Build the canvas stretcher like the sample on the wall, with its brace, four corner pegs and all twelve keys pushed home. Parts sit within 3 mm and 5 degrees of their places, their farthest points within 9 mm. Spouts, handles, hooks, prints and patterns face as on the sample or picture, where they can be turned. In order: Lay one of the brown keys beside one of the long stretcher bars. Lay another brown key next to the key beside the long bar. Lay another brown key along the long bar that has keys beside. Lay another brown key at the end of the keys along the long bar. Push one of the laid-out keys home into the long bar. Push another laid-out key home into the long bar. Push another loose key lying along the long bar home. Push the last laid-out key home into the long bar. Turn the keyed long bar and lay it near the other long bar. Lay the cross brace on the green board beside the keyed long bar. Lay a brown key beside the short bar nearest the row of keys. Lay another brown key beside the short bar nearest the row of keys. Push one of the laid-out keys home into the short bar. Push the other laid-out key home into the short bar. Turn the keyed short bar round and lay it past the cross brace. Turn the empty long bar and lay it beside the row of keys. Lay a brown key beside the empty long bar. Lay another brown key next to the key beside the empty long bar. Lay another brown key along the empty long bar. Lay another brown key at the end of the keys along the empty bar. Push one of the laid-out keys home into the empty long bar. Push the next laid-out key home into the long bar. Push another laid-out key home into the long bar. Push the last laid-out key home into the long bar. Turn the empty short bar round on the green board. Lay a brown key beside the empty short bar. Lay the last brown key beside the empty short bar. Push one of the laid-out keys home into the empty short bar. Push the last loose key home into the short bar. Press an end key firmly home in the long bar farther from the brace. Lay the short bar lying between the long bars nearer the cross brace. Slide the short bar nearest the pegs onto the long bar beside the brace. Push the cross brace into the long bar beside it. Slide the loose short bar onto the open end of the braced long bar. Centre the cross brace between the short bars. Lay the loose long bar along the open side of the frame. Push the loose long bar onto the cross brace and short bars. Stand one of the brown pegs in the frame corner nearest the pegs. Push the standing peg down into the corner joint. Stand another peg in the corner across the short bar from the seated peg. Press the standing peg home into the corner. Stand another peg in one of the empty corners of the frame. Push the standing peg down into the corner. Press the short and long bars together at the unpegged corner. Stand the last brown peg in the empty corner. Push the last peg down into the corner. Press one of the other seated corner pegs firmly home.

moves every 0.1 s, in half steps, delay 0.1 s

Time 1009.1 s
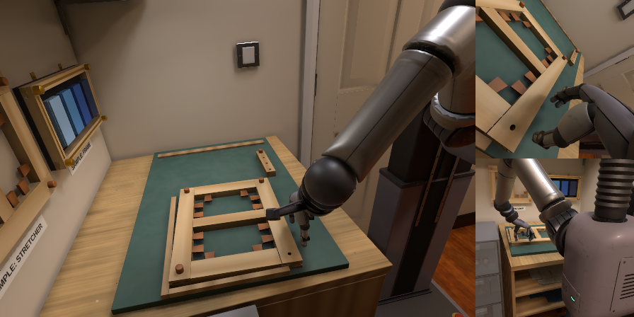C527 R525597352500600499497501600055t513506604i520573605m505573605r492534555e581503349

hold
hold
hold
R503514500501504501500
R503528500501508501500
R503536497503508500500
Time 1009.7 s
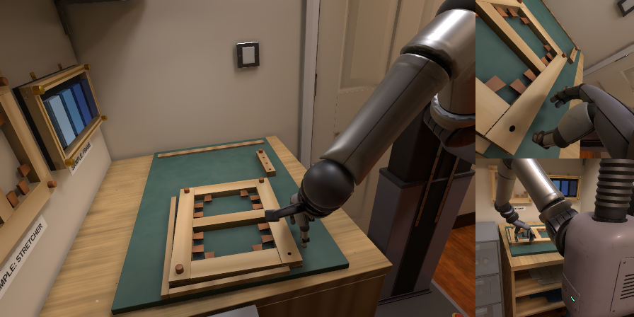C527 R525598353500600499498501600055t513506604i520573605m505573605r492534555e580505348

R501532499503508500500i500501500
R500522500501510501500
R497510500499514501500
R499508501496514501500
R501512501493510501500
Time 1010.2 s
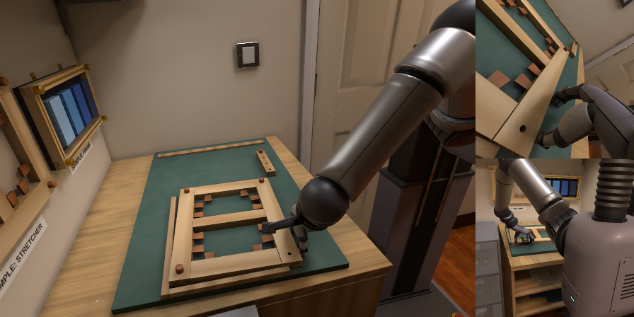C527 R525604352500600500506500600055t513506604i520573605m505573605r492534555e577508346

R501518501492504500500t500499500m500501500
R503526500492502500500m500501501
R501532499492500500500
R501538499492502500500t501498501i499502501m500503502
R497540497493510498500
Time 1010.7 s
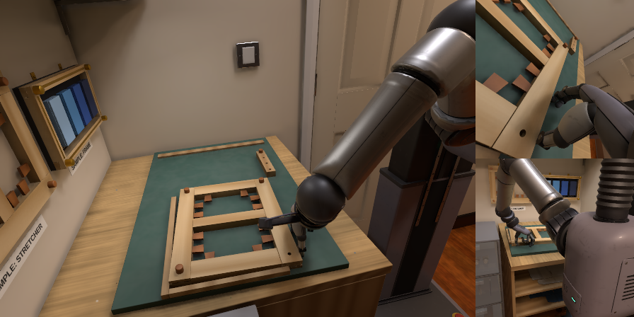C527 R525604353498600497508503600055t512505604i520573605m506572604r492534555e576508346

R493540495492518497500t501498500i499504501m499506502
R489540497492524497500t501498500i499505501
R486540496492526497500t502496500i499507500m499508502
R485540495490528498500i499508500m499507502
R483540496490526498500t508494500m500507502
